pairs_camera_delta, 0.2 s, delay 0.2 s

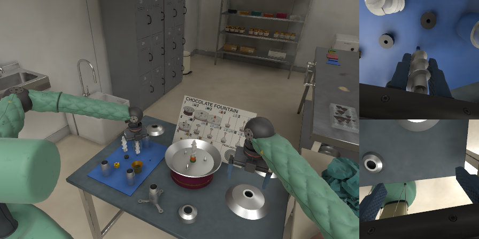R 234 211 821, -3 84 53, 93 22 -29, 110. L -230 152 1272, -3 84 54, 90 -21 38, 27. Base. Camera 885, 3 -84 -54

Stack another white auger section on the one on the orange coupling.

R: position x=+1 y=+0 z=+0 | L: position x=+65 y=-40 z=-55 grip=-27 | base forward=+0 left=+0 turn_left=+0.0
